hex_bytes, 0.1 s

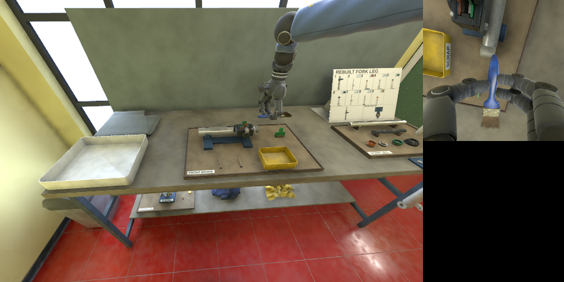R 278 369 638, -2 100 -4, -20 3 98, 10, tips 0 -18 158, 15 14 160, -15 14 160. Base. Camera 485, 0 64 77, 100 0 0

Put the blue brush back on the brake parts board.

7A48438EC7FB7EF871FFF800800800800800800800800800800800800
